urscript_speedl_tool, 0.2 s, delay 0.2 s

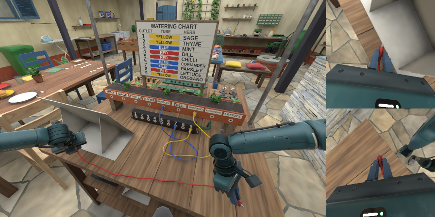R 247 504 179, 35 87 -36, -72 0 -70, 13. L -412 504 389, -27 87 42, 85 1 53, 13. Base. Head 0 35. Camera 579, 0 58 82, 100 0 0

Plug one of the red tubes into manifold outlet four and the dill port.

speedl(in_tool([-0.005, -0.027, -0.126, -0.42, 0.01, 0.74]), a=5) # right
rq_move(254) # right
speedl(in_tool([-0.076, 0.129, -0.219, -0.09, 0.01, 0.15]), a=5) # left
rq_move(254) # left
set_base([0.000, 0.000, 0.00])
set_head([0.00, 0.00])
